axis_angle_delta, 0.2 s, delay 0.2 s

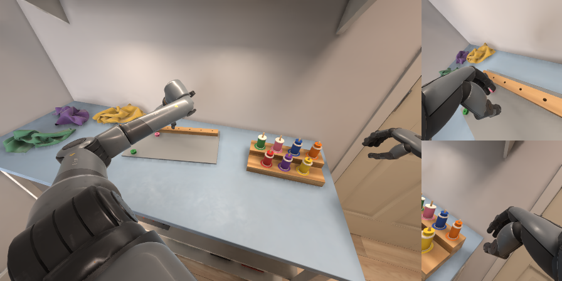R 758 -81 180, 23 44 -87, 71 53 46, 23, tips 17 27 123, 25 66 125, 6 66 125, -14 67 121. L 480 639 98, 1 -1 -100, 9 -100 1, 35, tips 17 -21 124, 26 -73 125, 6 -72 125, -13 -40 67. Base. Head 41 40. Camera 114 56 547, 58 50 -64, 66 -75 0

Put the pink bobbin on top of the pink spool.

right position: 0.0 0.0 0.0; gripper: 2.3; thumb: 0.0 0.0 0.0; index: 0.0 0.0 0.0; middle: 0.0 0.0 0.0; ring: -0.1 0.0 0.0
left position: -2.3 5.1 -1.4; rotation: 0.04 0.03 1.00 12.4; gripper: 3.5; thumb: 0.0 0.0 0.0; index: 0.0 0.0 0.0; middle: 0.0 0.0 0.0; ring: 0.0 0.0 0.0
base: 0.0 0.0 0.0
head: -0.1 0.0
